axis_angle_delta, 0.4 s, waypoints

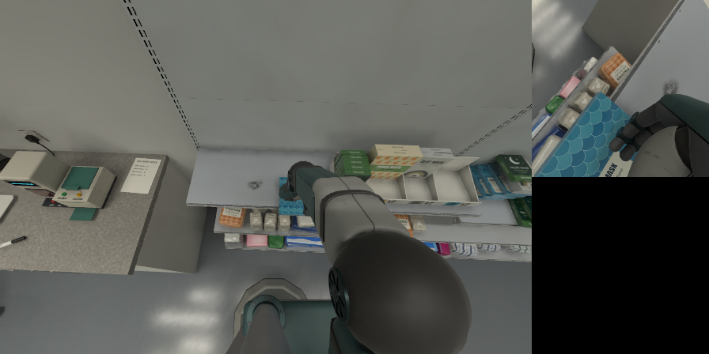R 64 517 203, 59 9 -81, -80 25 -55, 33, tips 15 23 124, 21 70 126, 4 71 125. Base. Head 90 62. Camera -60 238 890, 0 47 -88, 100 0 0

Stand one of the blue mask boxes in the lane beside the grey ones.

position: 0.0 -3.4 -0.9; rotation: 0.20 -0.26 0.95 36.0; gripper: 3.3; thumb: 0.0 0.0 0.0; index: 0.0 0.0 -0.1; middle: 0.0 0.0 0.0
base: 0.0 0.0 0.0
head: -0.1 0.0
